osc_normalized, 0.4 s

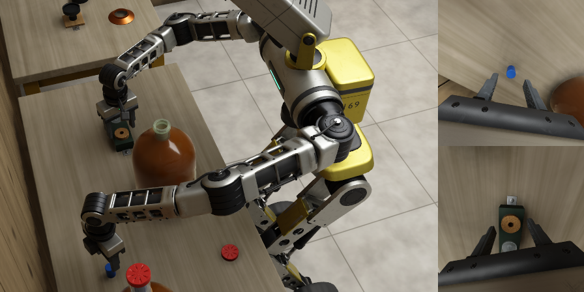R 502 -214 762, 0 0 -100, 93 36 0, 66. L 605 229 780, 0 0 -100, -44 90 0, 54. Base. Camera 568 1033 2079, -19 -63 -75, -96 27 2

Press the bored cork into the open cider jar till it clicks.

[-0.002, 0.005, -0.075, 0.000, 0.000, 0.000, -0.21, 0.000, 0.000, 0.000, 0.000, 0.000, 0.000, 0.02, 0.000, 0.000, 0.000]
